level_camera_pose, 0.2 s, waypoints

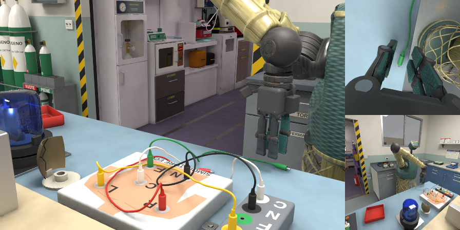R 236 309 764, 0 100 0, 69 0 72, 32. Base. Camera 360, 0 29 96, 100 0 0
R559577441500600500569500572032 B500500500

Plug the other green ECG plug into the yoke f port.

R560581441500600500569500572019
